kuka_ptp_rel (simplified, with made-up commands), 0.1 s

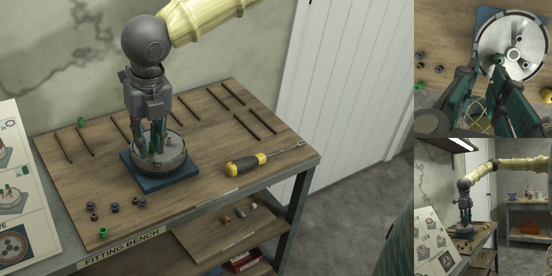R joints 99 25 67 104 94 69 -88, 693 19 131, 0 0 -100, -27 -96 0, 21. Torso joints 740. Base. Camera 105 406 747, 56 -52 -65, -64 -77 6

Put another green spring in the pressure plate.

PTP_REL {A1 -0.48, A2 -1.88, A3 0.02, A4 -0.20, A5 -0.46, A6 -0.54, A7 1.37}
GRIP(26.0)
